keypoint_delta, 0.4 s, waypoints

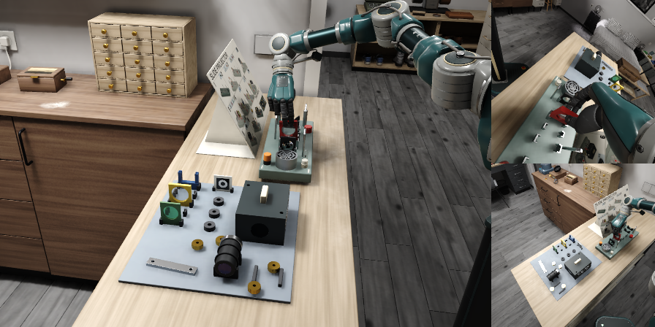R 140 565 1276, 11 99 0, -15 2 -99, 6, tips 16 36 124, 24 57 126, 7 58 125, -10 43 56, -22 42 51. Base. Camera 695, 1 49 87, 100 -2 0

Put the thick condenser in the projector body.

R514502498482502497484502509t504522491i497487495m499491495r500500500l500500500 B500500500
